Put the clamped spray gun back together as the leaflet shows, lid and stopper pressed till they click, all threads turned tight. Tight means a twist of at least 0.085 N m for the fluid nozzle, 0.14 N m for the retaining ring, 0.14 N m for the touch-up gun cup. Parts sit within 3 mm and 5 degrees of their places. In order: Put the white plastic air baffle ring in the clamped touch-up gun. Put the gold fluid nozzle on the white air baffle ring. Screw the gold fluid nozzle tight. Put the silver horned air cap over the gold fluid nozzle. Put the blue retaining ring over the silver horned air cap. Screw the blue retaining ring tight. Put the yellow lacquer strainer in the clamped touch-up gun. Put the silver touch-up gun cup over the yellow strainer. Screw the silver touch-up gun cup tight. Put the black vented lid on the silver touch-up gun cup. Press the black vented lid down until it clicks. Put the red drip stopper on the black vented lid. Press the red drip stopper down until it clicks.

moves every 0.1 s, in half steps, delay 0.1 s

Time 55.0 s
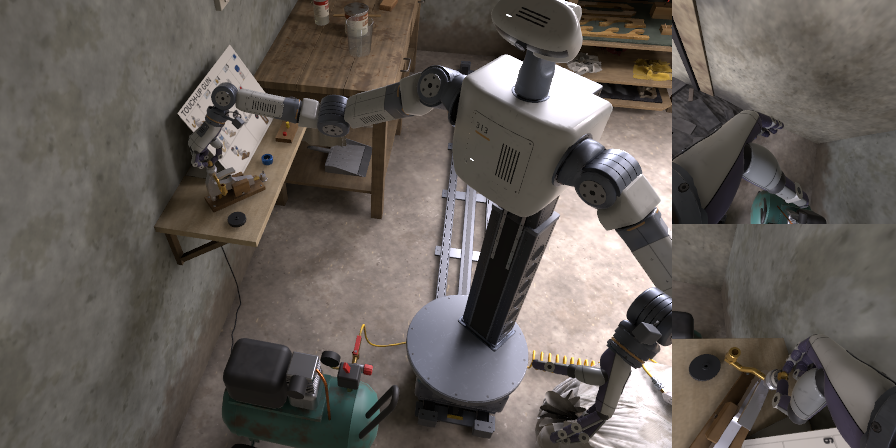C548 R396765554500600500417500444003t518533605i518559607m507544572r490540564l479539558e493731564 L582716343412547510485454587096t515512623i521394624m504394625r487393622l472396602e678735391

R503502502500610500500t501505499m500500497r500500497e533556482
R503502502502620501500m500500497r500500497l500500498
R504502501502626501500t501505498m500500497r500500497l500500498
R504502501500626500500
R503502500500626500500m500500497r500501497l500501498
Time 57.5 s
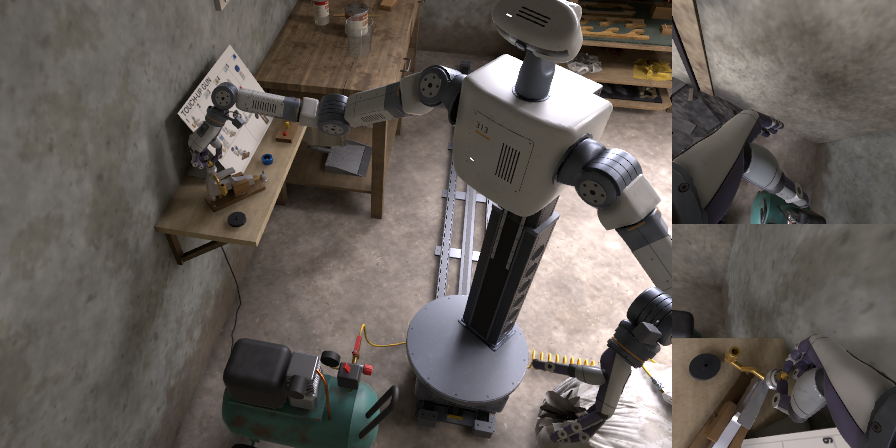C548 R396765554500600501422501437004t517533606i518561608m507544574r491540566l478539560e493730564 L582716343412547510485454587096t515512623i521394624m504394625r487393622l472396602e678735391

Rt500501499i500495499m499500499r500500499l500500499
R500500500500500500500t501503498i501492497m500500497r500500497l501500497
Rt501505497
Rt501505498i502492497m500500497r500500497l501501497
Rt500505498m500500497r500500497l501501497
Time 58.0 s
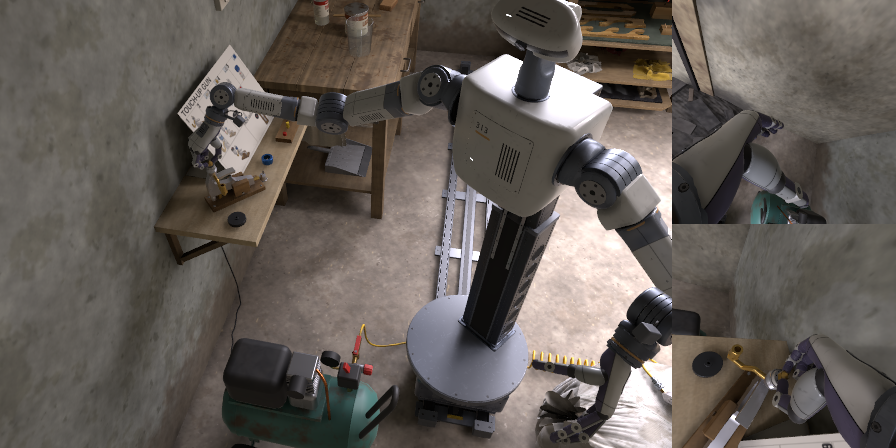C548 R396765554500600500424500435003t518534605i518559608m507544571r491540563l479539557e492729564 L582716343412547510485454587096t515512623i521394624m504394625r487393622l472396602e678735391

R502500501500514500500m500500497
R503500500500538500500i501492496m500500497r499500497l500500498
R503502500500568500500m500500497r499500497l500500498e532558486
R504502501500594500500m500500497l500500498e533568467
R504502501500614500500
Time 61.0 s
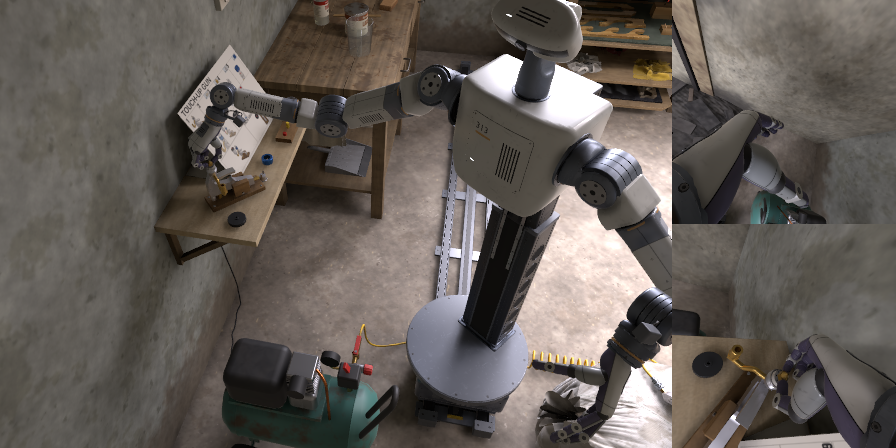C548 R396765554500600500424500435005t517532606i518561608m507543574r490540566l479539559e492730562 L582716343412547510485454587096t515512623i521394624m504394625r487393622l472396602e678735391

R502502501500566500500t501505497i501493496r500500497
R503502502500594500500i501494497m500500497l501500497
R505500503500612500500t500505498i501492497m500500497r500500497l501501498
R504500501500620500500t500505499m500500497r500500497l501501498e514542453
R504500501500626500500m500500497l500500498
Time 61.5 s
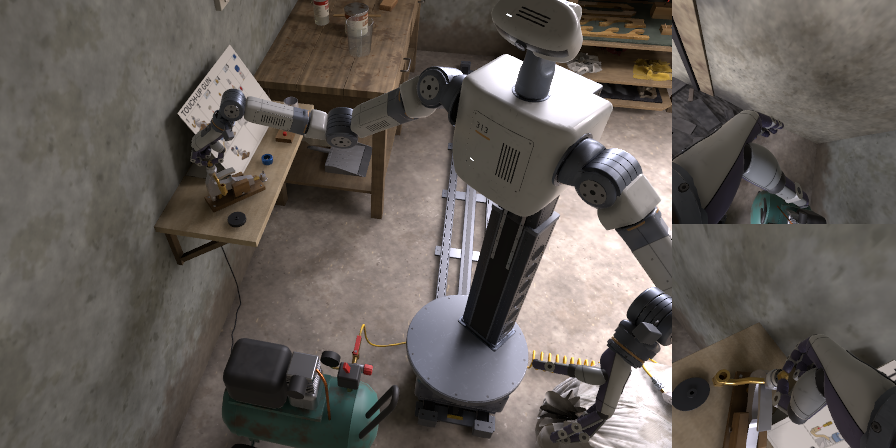C548 R396765555500600500400500496002t518534605i518559608m507543570r490540562l479540556e498739561 L582716343412547510485454587096t515512623i521394624m504394625r487393622l472396602e678735391

R504502501500626500500m500500497r500500497l500500498
R503502500502628501500m500500497l500500498
R503502500501626498500m500500497r500501497l500500498
R504502498501616498500t500503499i501496498m500500499r500500499l500500499
R501500498501594498500t500501500i500499500m500500502r500500501l500500501
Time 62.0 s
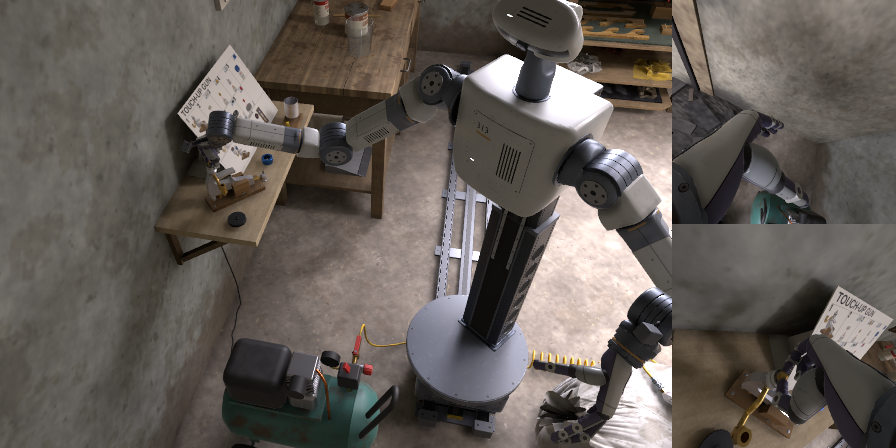C548 R397765554500600499447500585002t518534606i518558608m507543565r491540558l479540553e493740543 L583716343412547510485454587096t515512623i521394624m504394625r487393622l472396602e678735391

R501500498503562500500t500498500i500502500
R502500501501532498500t500496500i499504500
R500500503500500500500t500494501i499507499m500500502r500500502l500500502
R499498502500468500500t500494501i499506499m500500504r500500503l500499503
R497496500500436500500t500498500m500500505r500500504l501498503
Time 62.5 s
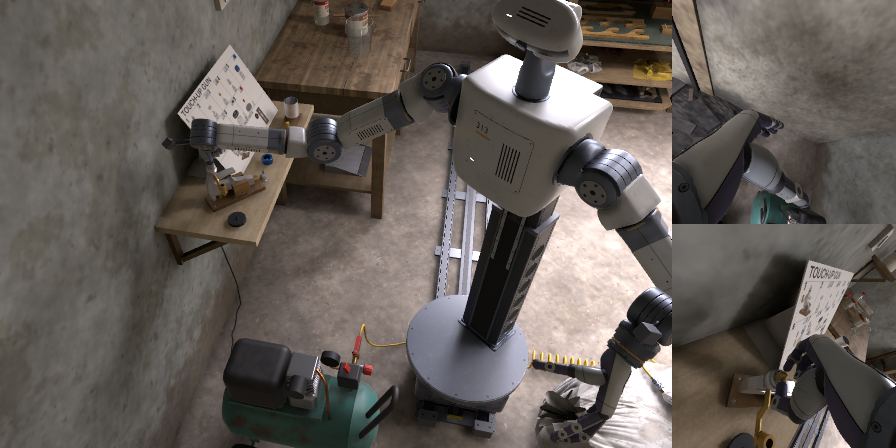C548 R398765554500600500478500598010t518529607i518564608m507543568r491540560l479540555e486729534 L582716343412547510485454587096t515512623i521394624m504394625r487393622l472396602e678735391

R499498502498406499500i500501500m500500505r499501503l501499503
R498498503498386499500r499501503l500500502
R498500503500376500500r500500502e549542589
R496498502499374502500r500500502l500500502
R496500502499372502500
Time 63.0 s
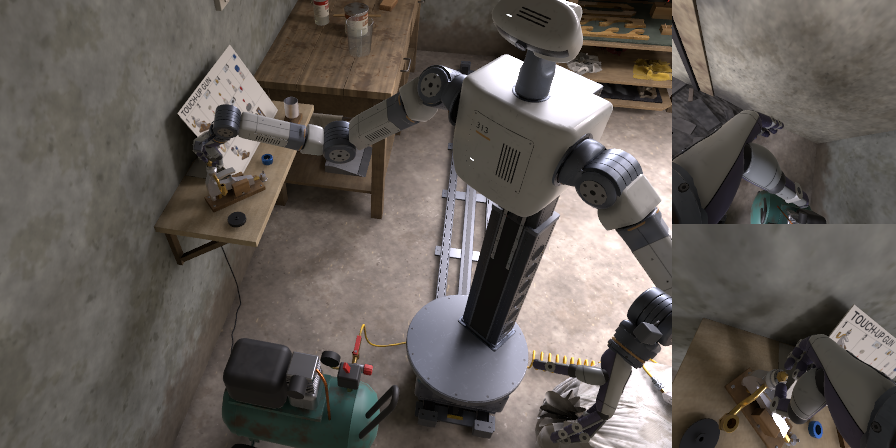C548 R397765555501600501413500549012t518528606i517566608m507543574r490540565l479539558e496742548 L583716343412547510486454587096t515512623i521394624m504394625r487393622l472396602e678735391

R497498500497374500500t500505500i501495500
R497498498497374500500
R497498498497386500500
R496502499497408500500i500495500
R498504499497436500500t500501500i499500500
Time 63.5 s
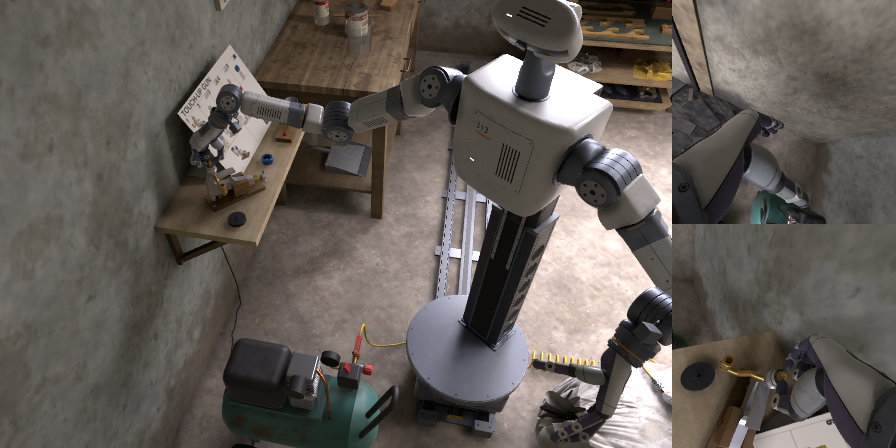C548 R396765554500600501412501452005t518532606i518562608m507543574r490540566l479539560e496735563 L582716343412547510485454587096t515512623i521394624m504394625r487393622l472396602e678735391

Rt500502500
Rt500503500
R502500501500498500500t500500499i501496499
Rt500502498i501494498m500500497r500500497l500500498
R498502499500500500500l501500497
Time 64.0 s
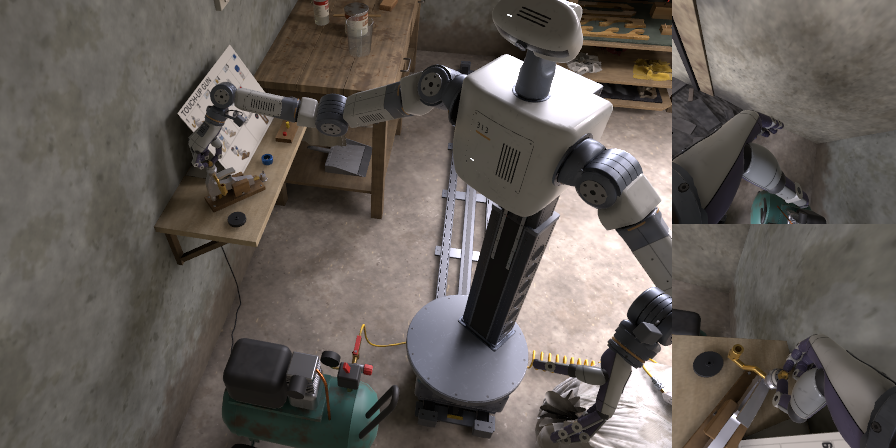C548 R396765554500600500424500435004t518534606i518561608m507543574r490540566l479539560e492729563 L583716343412547510485454587096t515512623i521394624m504394625r487393622l472396602e678735391

Ri501495498m500500497r500500497
R502500501500504500500t500501500i500497499m500500497r500500497l501501497
R502500501500522500500m500500497r500500497
R500502503500546500500m500500497l500500498
R500502503500578500500m500500497r500501498l500500498e535556496
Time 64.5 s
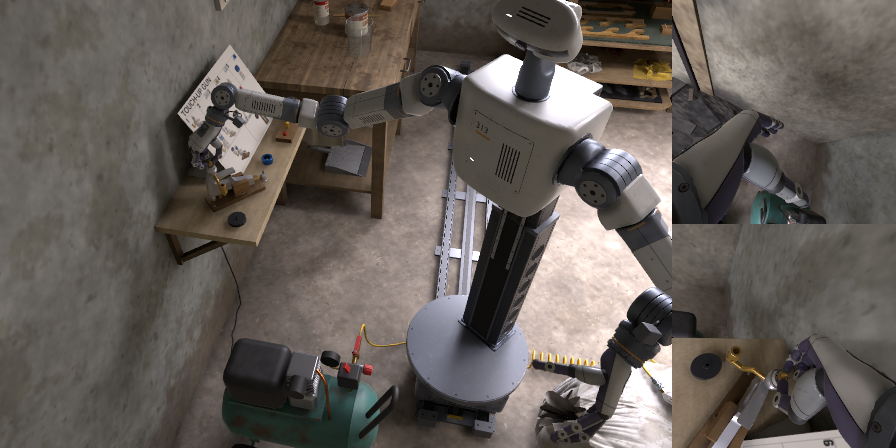C548 R396765554500600500419500442003t517533606i518560608m507543568r490540561l479540555e493730563 L582716343412547510485454587096t515512623i521394624m504394625r487393622l472396602e678735391

R503502502500600500500t501502499m500501498r500501498l500501498
R503502502500618500500t501503498i501496498m500501498
R504502501500624500500t501504498i501495498m500501498r500501498l500501498
R503502500500626500500t500504498i501494497m500501498
R503502500500626500500t500505498m500501498r500501498l500501498
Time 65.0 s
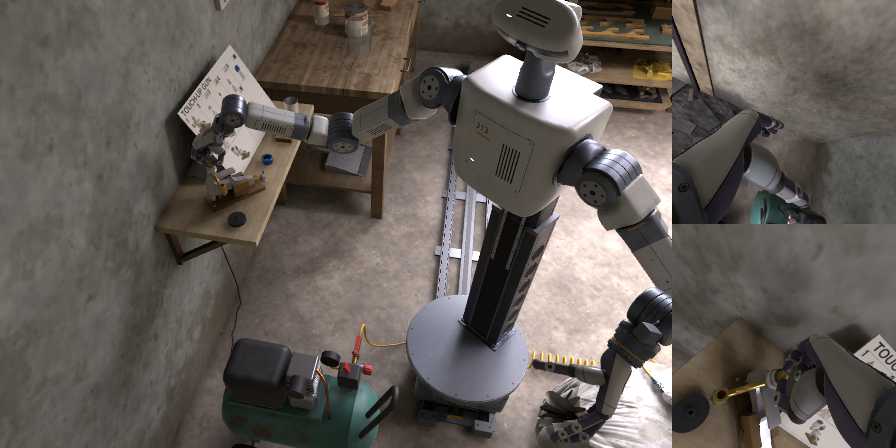C548 R397765555500600500403500526003t518534605i518560607m507545565r490541558l479541553e499742558 L582716343412547510485454587096t515512623i521394624m504394625r487393622l472396602e678735391

R501502498501626498500i501494497
R501500498501624498500i501495498
R501500498503606500500t500502499i500498499
R500500500503582500500t500499500i500501500m500500501r500500501l500499501
R500500500501550498500t501497500i500503500
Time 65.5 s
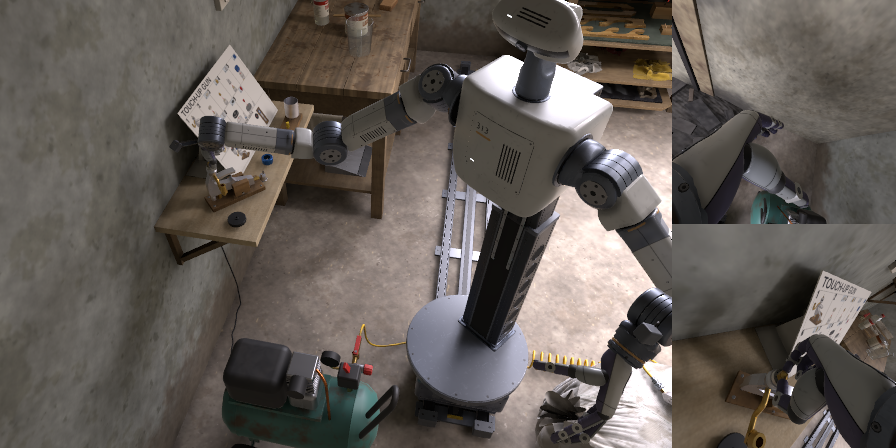C548 R398765554499600500467500594004t518534606i518559608m507545563r490542557l478542551e489735539 L582716343412547510485454587096t515512623i521394624m504394625r487393622l472396602e678735391

Rt500495500i499505500
R500498503500486500500
R498496503500456500500
R498498503498422499500i500502500m500499504r500498503l500500502
R498498503498398499500m500498507r500499505l500499503
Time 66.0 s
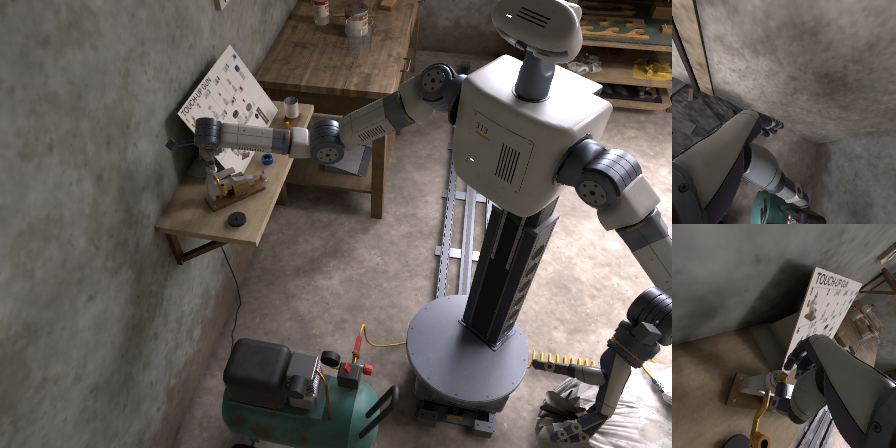C548 R397765554500600501465499594011t518529606i518564608m507545564r490542558l478541552e487732537 L582716343412547510485454587096t515512623i521394624m504394625r487393622l472396602e678735391

R499500502500380500500t500500501m499498508r500499503
R499500502500374500500m499500505r500500502l501498503
R497500500498372499500m500500503r500500502l501498503
R497498500497374500500t499503500i500497500m500500502r499500504l501500504
R496498499497376500500t499505500i500495500
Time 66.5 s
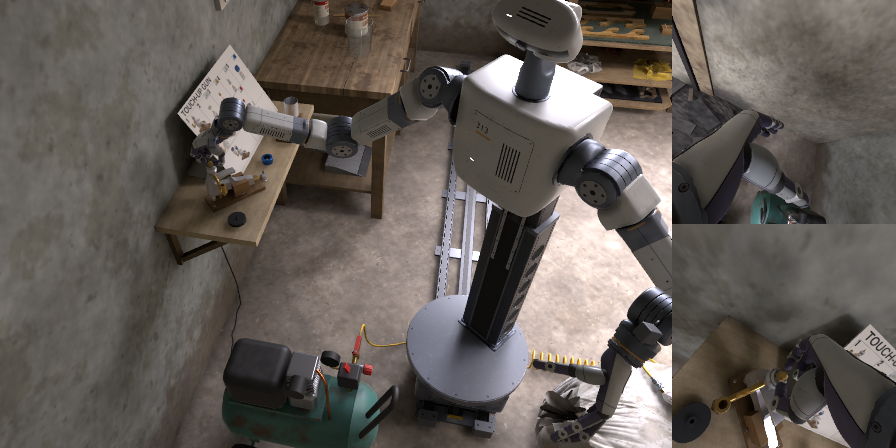C548 R397765555501600501402501521011t518529606i518566608m506543573r491540563l479538557e498743554 L583716343412547510486454587096t515512623i521394624m504394625r487393622l472396602e678735391

R496500499497378500500t500505500l500501502
R496500499497396500500i500495500r500500501
R497504498496418502500i500495500
R500504497497448500500t500497499i500499499
Rt500500498i501497498m500500499r500500499l500500499
